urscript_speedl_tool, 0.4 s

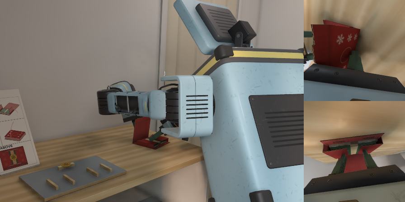R 27 418 1330, -70 65 28, -37 0 -93, 50. L -43 421 1379, 33 92 -20, -77 38 51, 0. Base. Camera 450, 1 18 98, 100 -4 0

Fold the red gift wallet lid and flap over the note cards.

speedl(in_tool([0.000, 0.000, 0.000, 0.00, 0.00, 0.00]), a=5) # right
rq_move(138) # right
speedl(in_tool([0.001, -0.026, 0.002, 0.03, 0.00, -0.01]), a=5) # left
rq_move(254) # left
set_base([0.000, 0.000, 0.000])
